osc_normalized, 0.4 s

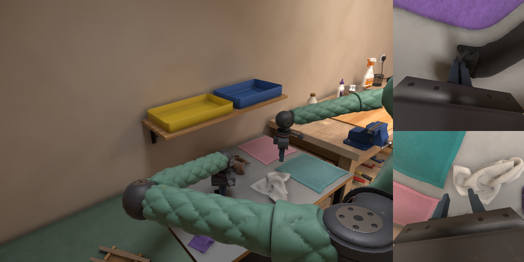R 659 -301 133, 0 0 -100, -64 77 0, 44. L 726 46 22, 5 7 -100, 55 83 8, 4. Camera -49 678 856, 75 -50 -43, -57 -82 -6

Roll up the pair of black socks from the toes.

[0.002, 0.000, -0.001, 0.000, 0.000, -0.001, 0.20, 0.022, 0.042, 0.113, -0.256, 0.149, 0.131, 1.00]
